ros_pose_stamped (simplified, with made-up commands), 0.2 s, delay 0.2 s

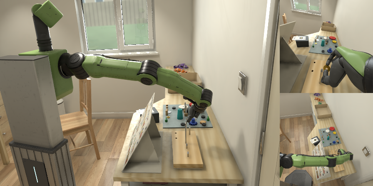R 297 -641 171, -1 40 -92, 100 0 0, 9, tips 17 30 107, 19 62 109, 6 45 63, -10 43 56. Base. Camera -857 -851 737, 87 36 -32, 36 -93 -6
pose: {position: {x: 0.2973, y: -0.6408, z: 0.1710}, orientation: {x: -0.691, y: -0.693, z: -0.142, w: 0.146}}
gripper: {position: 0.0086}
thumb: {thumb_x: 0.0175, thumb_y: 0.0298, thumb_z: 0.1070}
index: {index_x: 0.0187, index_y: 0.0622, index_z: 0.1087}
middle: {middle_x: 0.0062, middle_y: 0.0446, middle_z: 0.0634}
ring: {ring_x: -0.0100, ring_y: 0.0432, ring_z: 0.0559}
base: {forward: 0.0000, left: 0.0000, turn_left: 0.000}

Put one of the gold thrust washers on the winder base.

pose: {position: {x: 0.2959, y: -0.6342, z: 0.1695}, orientation: {x: -0.673, y: -0.710, z: -0.138, w: 0.154}}
gripper: {position: 0.0000}
thumb: {thumb_x: 0.0185, thumb_y: 0.0328, thumb_z: 0.1050}
index: {index_x: 0.0195, index_y: 0.0562, index_z: 0.1057}
middle: {middle_x: 0.0062, middle_y: 0.0445, middle_z: 0.0635}
ring: {ring_x: -0.0100, ring_y: 0.0432, ring_z: 0.0569}
base: {forward: -0.0002, left: 0.0000, turn_left: 0.000}
